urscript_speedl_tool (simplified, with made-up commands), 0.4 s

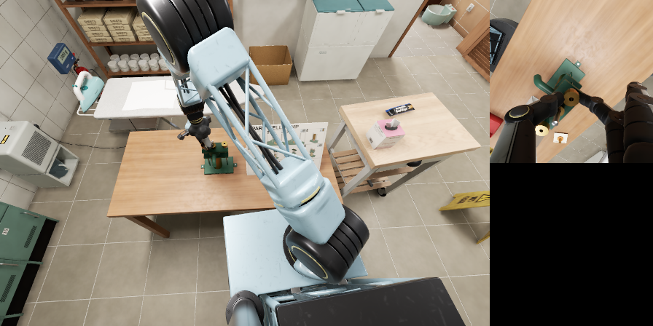R -204 845 588, 0 100 0, -64 0 77, 24, tips 0 -25 175, 30 106 172, 0 22 178, -30 106 172. Base. Camera 1880, 0 87 49, 100 0 0

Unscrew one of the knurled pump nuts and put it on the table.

speedl(in_tool([0.001, -0.001, 0.000, -0.01, -0.01, -0.48]), a=5)
rq_move(240)
set_thumb([0.000, 0.000, 0.000])
set_index([0.000, 0.000, 0.000])
set_middle([0.000, 0.000, 0.000])
set_ring([0.000, 0.000, 0.000])
set_base([0.000, 0.000, 0.000])
